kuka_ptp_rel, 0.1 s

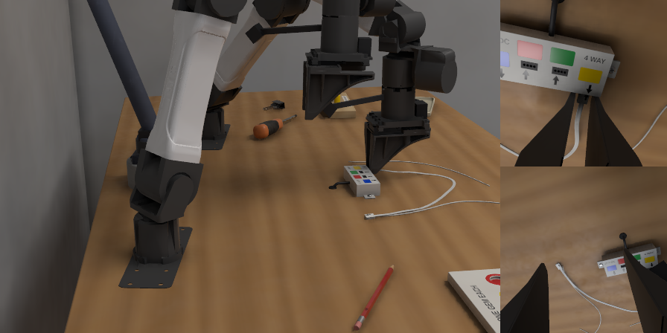R joints 42 18 75 90 91 39, 268 -81 157, -4 -6 -100, -6 100 -5, 75. L joints 36 43 68 69 90 46, 381 27 23, 1 1 -100, -18 98 0, 16. Camera 266 -1251 446, -7 95 -31, 100 7 -2

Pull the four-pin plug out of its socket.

L: PTP_REL {A1 -0.01, A2 0.00, A3 -0.03, A4 -0.02, A5 0.07, A6 0.02}
L: GRIP(5.8)
